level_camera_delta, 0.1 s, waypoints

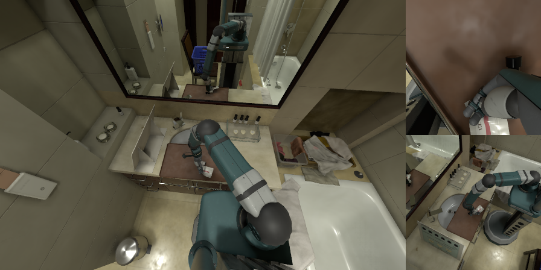R -16 943 336, 28 45 -85, 0 88 47, 0, tips 11 75 111, 19 47 120, 5 42 118. Base. Head 8 55. Camera 1755, 0 82 58, 100 0 0

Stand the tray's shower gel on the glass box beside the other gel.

R520502499489501497500t508507496i500490495m500504502 B500500500 E500500
